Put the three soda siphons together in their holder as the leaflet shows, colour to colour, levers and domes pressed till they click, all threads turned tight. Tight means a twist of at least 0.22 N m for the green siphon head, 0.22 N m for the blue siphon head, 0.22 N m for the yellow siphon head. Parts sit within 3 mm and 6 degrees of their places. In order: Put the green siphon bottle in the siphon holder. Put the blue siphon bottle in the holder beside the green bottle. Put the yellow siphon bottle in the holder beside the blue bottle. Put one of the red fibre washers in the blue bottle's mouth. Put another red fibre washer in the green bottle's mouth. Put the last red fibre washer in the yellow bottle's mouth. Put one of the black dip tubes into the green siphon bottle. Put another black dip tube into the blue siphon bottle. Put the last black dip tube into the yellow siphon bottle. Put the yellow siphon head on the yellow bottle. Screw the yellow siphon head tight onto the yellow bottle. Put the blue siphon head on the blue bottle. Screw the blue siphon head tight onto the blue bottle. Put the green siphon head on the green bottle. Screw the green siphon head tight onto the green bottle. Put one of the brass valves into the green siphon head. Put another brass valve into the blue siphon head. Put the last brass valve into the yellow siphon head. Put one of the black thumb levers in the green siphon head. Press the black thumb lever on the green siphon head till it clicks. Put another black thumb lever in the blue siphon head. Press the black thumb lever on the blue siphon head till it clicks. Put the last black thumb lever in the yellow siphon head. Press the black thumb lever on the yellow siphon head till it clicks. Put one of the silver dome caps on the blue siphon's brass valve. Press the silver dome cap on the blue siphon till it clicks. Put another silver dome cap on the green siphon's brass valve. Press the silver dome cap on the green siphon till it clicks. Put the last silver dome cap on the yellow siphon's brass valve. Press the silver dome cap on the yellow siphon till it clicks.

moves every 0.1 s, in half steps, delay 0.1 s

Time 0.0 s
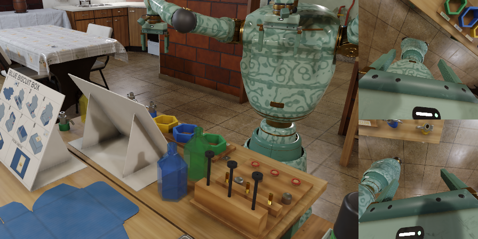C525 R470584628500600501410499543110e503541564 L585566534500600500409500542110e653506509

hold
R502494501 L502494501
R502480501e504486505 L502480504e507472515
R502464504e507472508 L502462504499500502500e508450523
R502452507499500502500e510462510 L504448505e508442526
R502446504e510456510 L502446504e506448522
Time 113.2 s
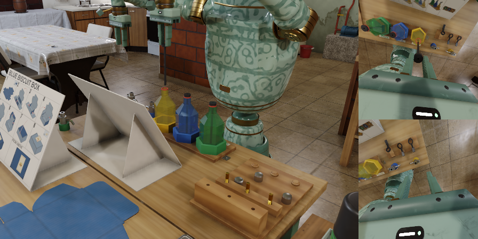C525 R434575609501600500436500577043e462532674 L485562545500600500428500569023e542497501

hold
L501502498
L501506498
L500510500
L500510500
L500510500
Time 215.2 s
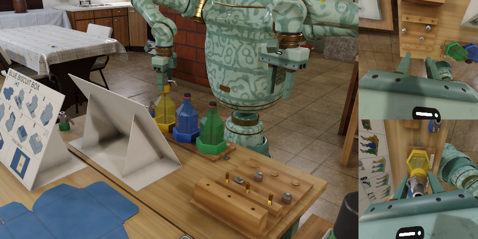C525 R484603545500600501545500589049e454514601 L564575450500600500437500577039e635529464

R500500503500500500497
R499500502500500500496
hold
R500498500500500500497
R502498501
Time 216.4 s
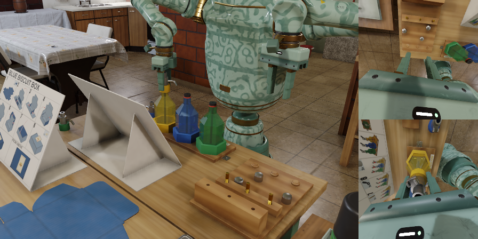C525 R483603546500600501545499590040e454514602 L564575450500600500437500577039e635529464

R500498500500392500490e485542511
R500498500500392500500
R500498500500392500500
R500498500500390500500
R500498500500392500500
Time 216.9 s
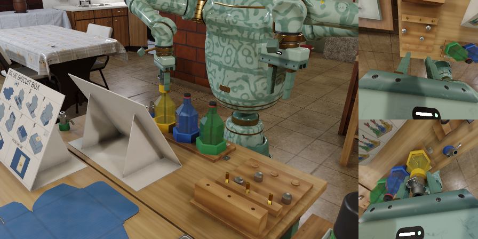C525 R483603546500600501455499589040e451523604 L564575450500600500437500577039e635529464

R500498500500392500500
R500498500500392500500
R500498500500392500500
R502498501500392500500
R502498501499392502500
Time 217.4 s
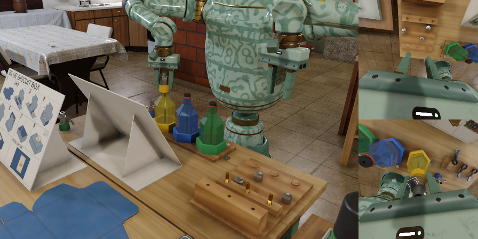C525 R483603546500600501400500509040e449531606 L564575450500600500437500577039e635529464

R500498500499392502500
R500498500500390500500
R500498500500392500500
R500498500499392502500e499534504
R500498500499392502500
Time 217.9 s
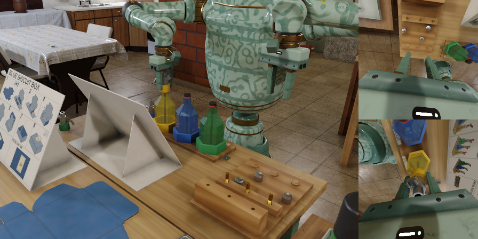C525 R484603546500600501440501420040e448539607 L564575450500600500437500577039e635529464

R500498500499392502500
R500498500499392502500
R500498500499392502500
R500498500499392502500
R500498500499392502500e504536501
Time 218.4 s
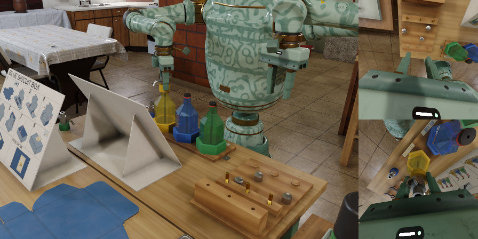C525 R484603546500600501535501406040e449547608 L564575450500600500437500577039e635529464

R500496500499392502500
R498496499499392502500
R500498500499392502500
R500498500497392500500
R500496500499392502500e510536500
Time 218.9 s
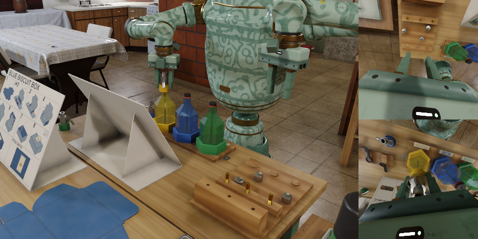C525 R484603546500600501598500481040e450556608 L564575450500600500437500577039e635529464

R500496500499392502500
R500496500499392502500
R500496500499400502500
R498498499499438502500
R498498499499476502500
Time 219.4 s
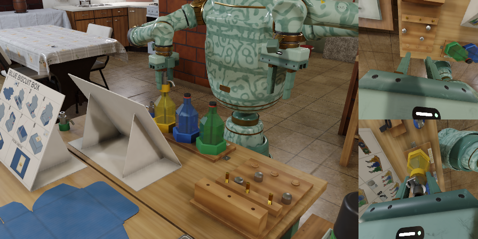C525 R484603546500600501570499571040e453565608 L564575450500600500437500577039e635529464

hold
hold
R500498500499502502510
R500498500499502502504
hold
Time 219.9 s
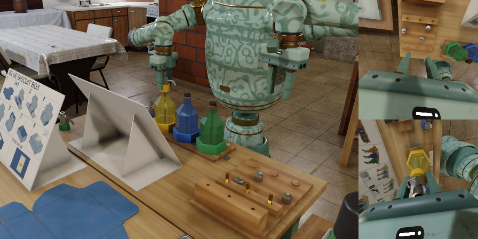C525 R484603546500600501562499579045e453565607 L564575450500600500437500577039e635529464

hold
R502498501500500500540
R500498500500500500540
R500500500500500500540
R502500501500500500527
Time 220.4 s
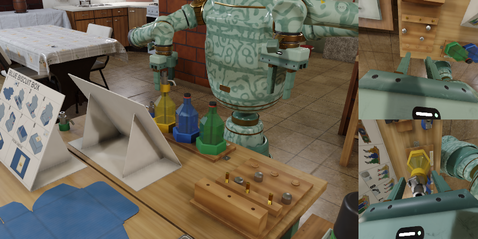C525 R483602545499600501562500578083e453565607 L564575450500600500437500577039e635529464

hold
hold
R500500500500508500500
R500500500500546500500
R500498500500586500500e490478503
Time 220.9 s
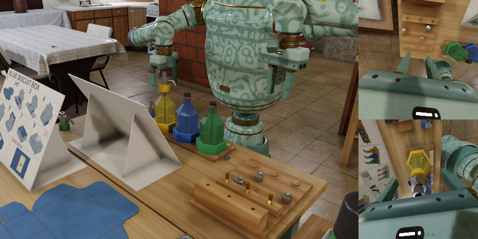C525 R484603545500600501564500577110e453565607 L564575450500600500437500577039e635529464

R502498501498606499500
R502500501498610499500
R499498502500608500500
R502498501500610500500
R502498501500610500500e493470500
